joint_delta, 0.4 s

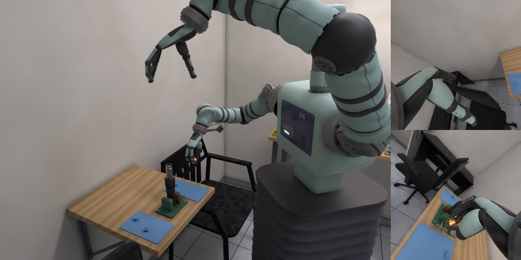R joints 3 59 -3 131 -142 85 157, 363 -277 187, 0 0 -100, 80 60 0, 18, tips 13 24 104, 20 54 105, 4 56 105. L joints 134 56 -85 84 134 -106 90, 478 101 613, 0 0 -100, -100 0 0, 81, tips 13 10 103, 18 -89 104, 3 -90 105. Torso joints 327. Base. Camera 546 729 722, -17 -91 -36, -98 20 -3

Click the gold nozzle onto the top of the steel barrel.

R739486386407471581561485t501516495i498493498m501492498 L501501500501501500501500 B500500500
